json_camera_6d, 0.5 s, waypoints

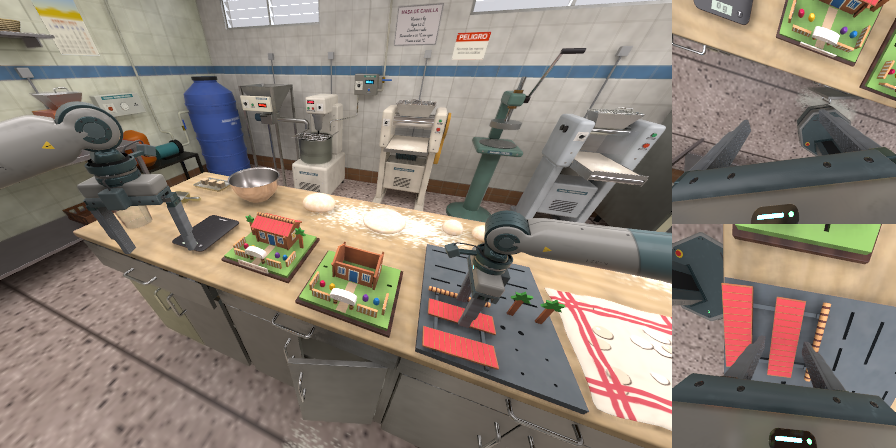R 341 228 598, 0 82 58, 36 -54 76, 69. L -410 50 522, 0 82 57, 100 -5 7, 128. Base. Camera 593, 0 -82 -58
{"right": {"position": [0.341, 0.228, 0.598], "rotation": [-0.933, -0.209, 0.294, 0.361, -0.538, 0.762], "gripper": 0.069}, "left": {"position": [-0.410, 0.050, 0.522], "rotation": [-0.088, -0.572, 0.816, 0.996, -0.050, 0.072], "gripper": 0.128}, "base": [0.000, 0.000, 0.000]}

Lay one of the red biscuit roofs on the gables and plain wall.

{"right": {"position": [0.341, 0.245, 0.612], "rotation": [-0.932, -0.208, 0.297, 0.363, -0.537, 0.762], "gripper": 0.069}, "left": {"position": [-0.410, 0.050, 0.522], "rotation": [-0.088, -0.572, 0.815, 0.996, -0.050, 0.072], "gripper": 0.128}, "base": [0.000, 0.000, 0.000]}
